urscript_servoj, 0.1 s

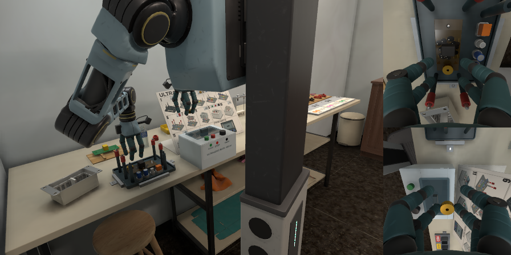R joints 44 55 -62 135 65 -99 86, 329 -169 211, 0 0 -100, 96 -26 0, 40, tips 18 -28 131, 19 28 131, -19 19 133, -19 -19 133. L joints 36 18 -61 90 39 -94 41, 422 50 83, 0 1 -100, -96 27 0, 41, tips 18 28 131, 19 -29 131, -19 -28 131, -19 29 131. Torso joints 826. Base. Camera -280 537 453, 60 -73 -32, -78 -62 -7
servoj([0.7735, 0.9589, -1.0756, 2.3489, 1.1279, -1.7297, 1.5094]) # right
rq_move(163) # right
set_thumb([0.018, -0.028, 0.131]) # right
set_index([0.019, 0.028, 0.131]) # right
set_middle([-0.019, 0.019, 0.133]) # right
set_ring([-0.019, -0.019, 0.133]) # right
servoj([0.6265, 0.3064, -1.0655, 1.5732, 0.6840, -1.6472, 0.7226]) # left
rq_move(162) # left
set_thumb([0.018, 0.028, 0.131]) # left
set_index([0.019, -0.029, 0.131]) # left
set_middle([-0.019, -0.028, 0.131]) # left
set_ring([-0.019, 0.029, 0.131]) # left
set_torso([0.826])
set_base([0.000, 0.000, 0.0000])

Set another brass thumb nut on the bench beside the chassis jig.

rq_move(164) # right
set_middle([-0.019, 0.013, 0.132]) # right
set_ring([-0.019, -0.013, 0.132]) # right
servoj([0.5996, 0.3062, -1.0816, 1.5232, 0.6599, -1.5738, 0.6949]) # left
rq_move(164) # left
set_index([0.019, -0.028, 0.131]) # left
set_middle([-0.019, -0.029, 0.131]) # left
set_ring([-0.019, 0.028, 0.132]) # left
set_base([0.000, 0.000, 0.0003])
